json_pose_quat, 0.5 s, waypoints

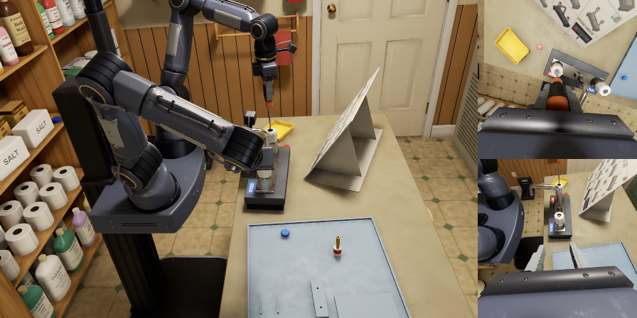R 390 -250 284, -1 71 -71, 100 1 0, 48. L 414 142 292, 0 0 -100, 24 -97 0, 29. Base. Camera 488 -1055 867, -13 81 -57, 99 10 -10
{"right": {"position": [0.390, -0.250, 0.284], "rotation": [0.272, -0.652, -0.655, -0.268], "gripper": 0.048}, "left": {"position": [0.414, 0.142, 0.292], "rotation": [0.002, -0.993, -0.119, -0.002], "gripper": 0.029}, "base": [0.000, 0.000, 0.000]}

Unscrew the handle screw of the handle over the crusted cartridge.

{"right": {"position": [0.391, -0.250, 0.284]}, "left": {"position": [0.415, 0.144, 0.287], "rotation": [0.003, -0.775, -0.632, -0.001], "gripper": 0.000}}
